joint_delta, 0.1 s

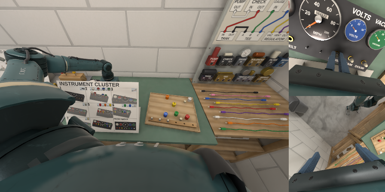R joints 18 120 -1 99 122 -102 8, 311 -477 445, 0 0 -100, 0 100 0, 110. L joints 86 73 -113 81 93 -63 -145, 424 503 70, 0 0 -100, 45 -89 0, 11. Torso joints 502. Base. Head 31 47. Camera 95 39 580, 59 35 -73, 52 -86 0

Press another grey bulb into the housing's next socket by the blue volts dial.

R483506513496505503503500 L476483495475513524488489 T499 B500500500 E499500
